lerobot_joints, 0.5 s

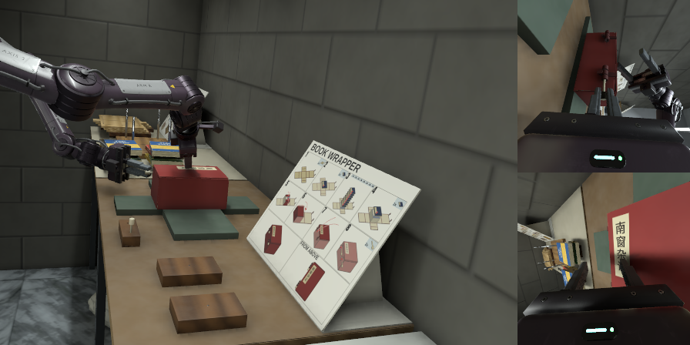R joints 69 1 -58 40 -59 -3 -64, 669 121 149, 21 69 -69, -1 -71 -71, 60. L joints 52 58 -108 92 42 10 -28, 558 160 86, 76 -65 -7, 0 -12 99, 10. Torso joints 741. Base. Camera 364 -1248 457, 35 90 -24, 93 -34 11
{"right_j1.pos": 69.2, "right_j2.pos": 1.3, "right_j3.pos": -57.8, "right_j4.pos": 39.8, "right_j5.pos": -58.7, "right_j6.pos": -2.9, "right_j7.pos": -63.8, "right_grip.pos": 54, "left_j1.pos": 51.6, "left_j2.pos": 58.0, "left_j3.pos": -107.8, "left_j4.pos": 92.5, "left_j5.pos": 42.4, "left_j6.pos": 10.4, "left_j7.pos": -27.9, "left_grip.pos": 9, "t1.pos": 741.2, "forward.pos": 0.0, "left.pos": 0.0, "turn_left.pos": 0.0}

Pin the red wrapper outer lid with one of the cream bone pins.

{"right_j1.pos": 69.2, "right_j2.pos": 1.3, "right_j3.pos": -57.9, "right_j4.pos": 39.6, "right_j5.pos": -58.7, "right_j6.pos": -2.9, "right_j7.pos": -63.8, "right_grip.pos": 55, "left_j1.pos": 51.7, "left_j2.pos": 55.2, "left_j3.pos": -105.8, "left_j4.pos": 89.2, "left_j5.pos": 41.5, "left_j6.pos": 8.4, "left_j7.pos": -26.7, "left_grip.pos": 0, "t1.pos": 741.1, "forward.pos": 0.0, "left.pos": 0.1, "turn_left.pos": 0.0}
